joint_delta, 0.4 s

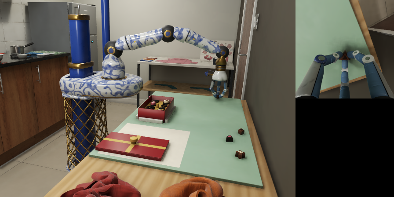R joints -10 67 -2 47 2 66 -22, 689 99 40, 0 0 -100, 87 50 0, 15, tips 0 -15 147, 14 8 147, -13 8 147. Torso joints 506. Base. Camera 670 -1344 424, -27 92 -29, 96 28 2

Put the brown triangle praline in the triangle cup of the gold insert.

R519360483692515460552485t500504498i496498498m504497498 B500500500
